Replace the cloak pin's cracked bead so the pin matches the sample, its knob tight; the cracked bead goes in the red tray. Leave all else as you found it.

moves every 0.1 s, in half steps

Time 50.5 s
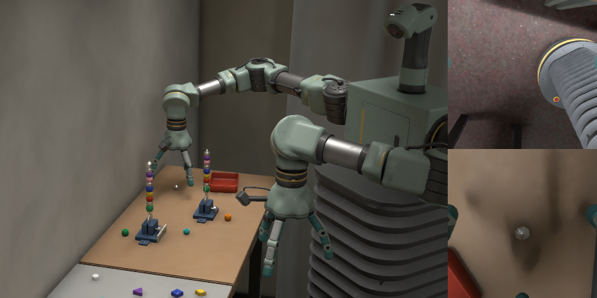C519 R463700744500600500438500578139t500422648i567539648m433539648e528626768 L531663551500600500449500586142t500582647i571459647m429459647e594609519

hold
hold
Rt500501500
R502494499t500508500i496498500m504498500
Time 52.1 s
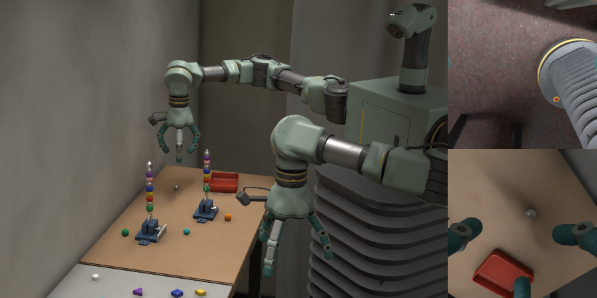C519 R465681740500600500491500600072t500449647i535520642m465520642e530624769 L531663551500600500449500586142t500582647i571459647m429459647e594609519

R516450475500552500500t500511495i490494490m511494490
R519452472500552500500t500512492i490495494m510494494
R520452469500550500500t500512489i491495498m509495498
R521454468500550500500t500513490i495497499m505497499
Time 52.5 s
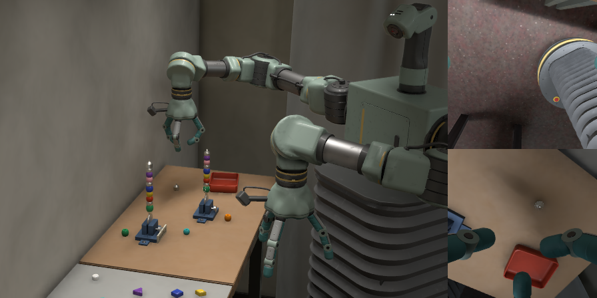C519 R468673736500600500522500598040t500465637i521513633m479512633e530623769 L531663551500600500449500586142t500582647i571459647m429459647e594609519

R522452465500550500500t500510494i496498500m504498500
R523454463500550500500t500507497
R524454460500552500500t500505499
R525458459500552500500t500504500
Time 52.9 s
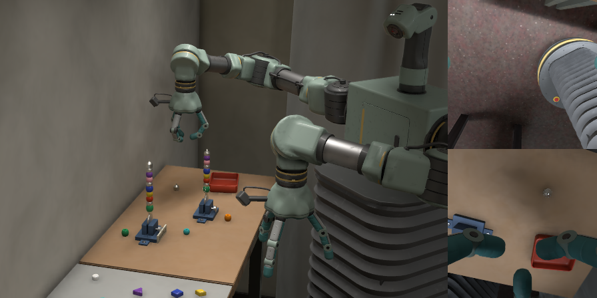C519 R471667730500600500548500588030t500475633i519511633m481511633e529623768 L531663551500600500449500586142t500582647i571459647m429459647e594609519

R527458458500552500500t500494501i499499499m501499499
R527462458500550500500t500503500i500499500m499500500
R527464458500550500500m499500500
R527468458500550500500
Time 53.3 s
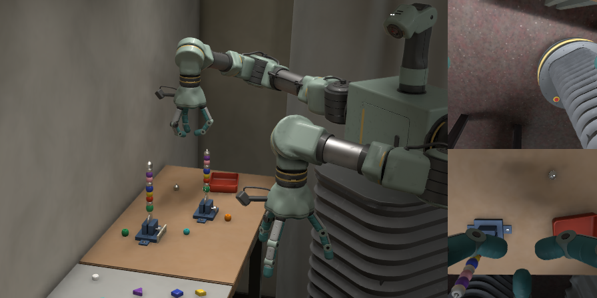C519 R474662724500600500567500574029t500476633i519511632m481511632e527623767 L531663551500600500449500586142t500582647i571459647m429459647e594609519

R526472456500550500500
R528476455500550500500
R527480453500552500500
R531484452500552500500
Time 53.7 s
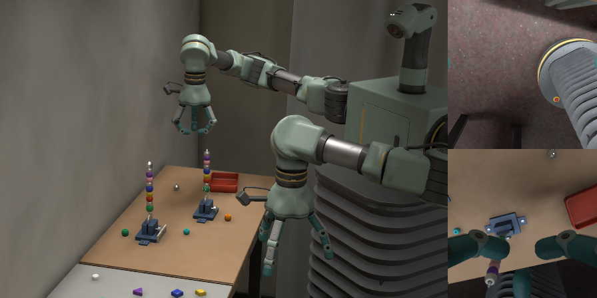C519 R478658717500600501587500550027t500478633i519511633m481511632e524623765 L531663551500600500449500586142t500582647i571459647m429459647e594609519

R531488452500552500500
R532492451500550500500
R531496449498550501500
R531498449498552501500e478496480 Le496502502
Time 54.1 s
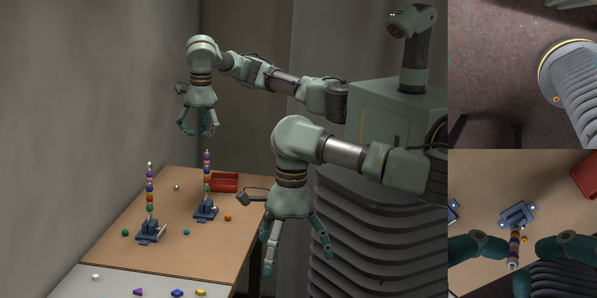C519 R483657709499600501597500524027t500478633i519511633m481511632e521623763 L531663551500600500449500586142t500582647i571459647m429459647e594609519

R530500450498552501500
R530502454500552500500
R526510461499552498500
R521522468499550498500
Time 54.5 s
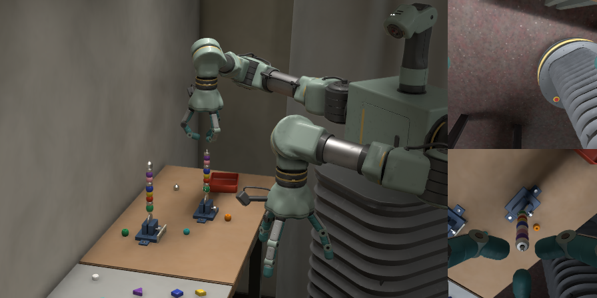C519 R487658702500600501600500496027t500478633i519511633m481511632e518623760 L531663551500600500449500586142t500582647i571459647m429459647e594609519

R514534479499546498500
R509546488500538500500
R506550494
R504548498
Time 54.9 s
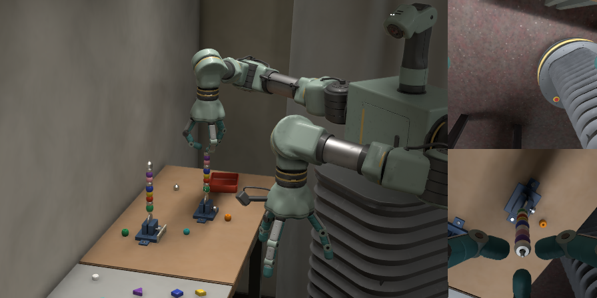C519 R488665700500600501597500477027t500478633i519511633m481511632e518624760 L531663551500600500449500586142t500582647i571459647m429459647e594609519

R504532498
hold
hold
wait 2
Rt500504500i496498500m504498500
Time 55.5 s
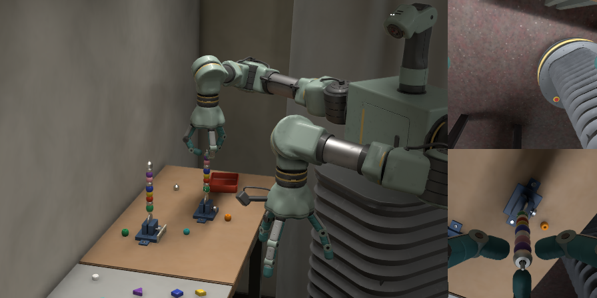C519 R488669699500600500597500477027t500478633i519511633m481511632e519625761 L531663551500600500449500586142t500582647i571459647m429459647e594609519

hold
Rt500504500i495498500m504498500
Rt500504500i495498500m504498500
Rt500504500i496498500m504498500
